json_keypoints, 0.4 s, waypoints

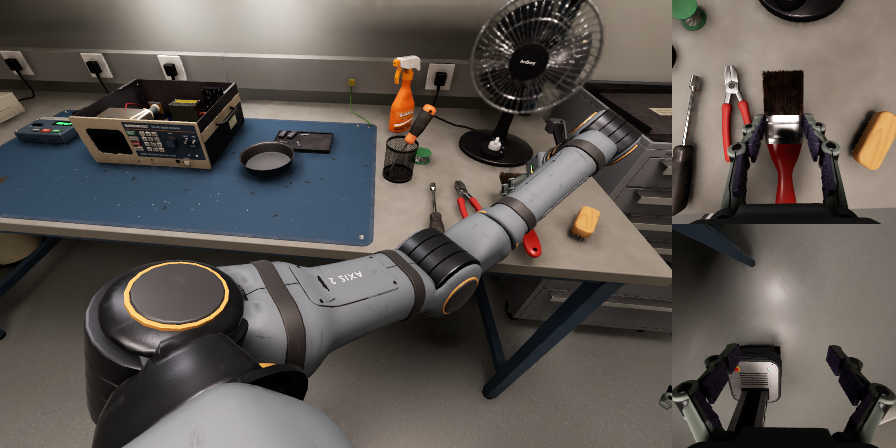R 641 -217 764, 0 0 -100, 0 -100 0, 106. L 747 221 930, 38 36 -85, 70 -72 0, 50. Camera 107 64 1342, 45 56 -69, 78 -62 0
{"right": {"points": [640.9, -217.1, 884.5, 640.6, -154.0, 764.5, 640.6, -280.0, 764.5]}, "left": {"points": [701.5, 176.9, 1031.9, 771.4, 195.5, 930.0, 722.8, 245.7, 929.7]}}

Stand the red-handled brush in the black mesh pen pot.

{"right": {"points": [640.7, -216.9, 884.5, 640.6, -154.0, 764.5, 640.6, -279.9, 764.5]}, "left": {"points": [655.7, 268.3, 1101.1, 736.4, 331.8, 1033.1, 690.9, 363.3, 1031.1]}}
